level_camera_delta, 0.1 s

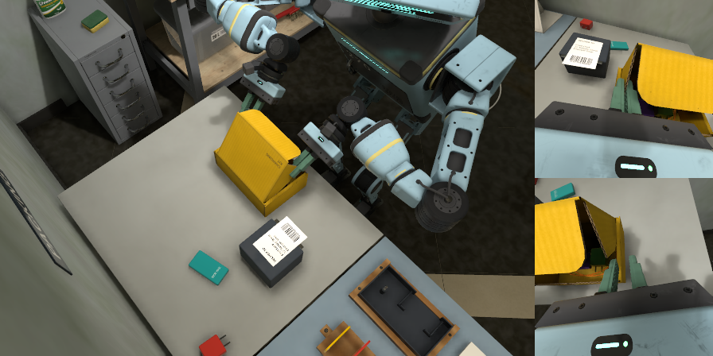R -61 1004 735, -48 71 -51, -74 -1 67, 20. L 63 988 551, -71 42 -56, -62 1 79, 2. Base. Camera 1116, 0 88 47, 100 0 0

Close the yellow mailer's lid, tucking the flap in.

R487489512501482500500 L500502499501500499498
